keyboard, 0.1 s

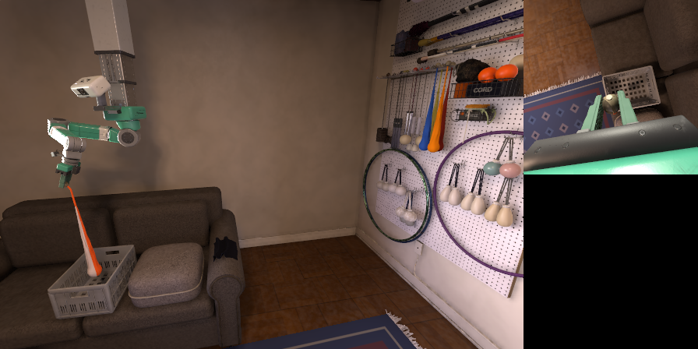R -1016 361 1156, -42 91 -6, -13 0 99, 26. Base. Camera 1552, -1 27 96, 100 2 0

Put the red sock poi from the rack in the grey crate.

> a1 f3 x26
